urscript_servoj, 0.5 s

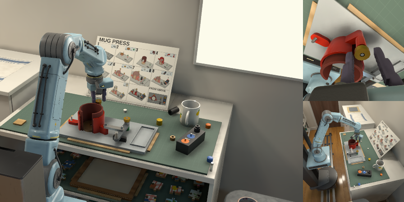R joints -7 25 -6 97 -17 69 -65, 558 21 979, 0 0 -100, 72 -69 0, 35. Torso joints 442. Base. Camera -823 -572 1762, 86 22 -46, 27 -96 5
servoj([-0.1135, 0.4282, -0.0972, 1.6928, -0.2881, 1.2051, -1.1322])
rq_move(129)
set_torso([0.442])
set_base([0.000, 0.000, 0.0000])

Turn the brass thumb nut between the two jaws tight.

servoj([-0.1724, 0.4450, -0.1783, 1.6705, -0.2502, 1.2206, -0.8039])
rq_move(175)
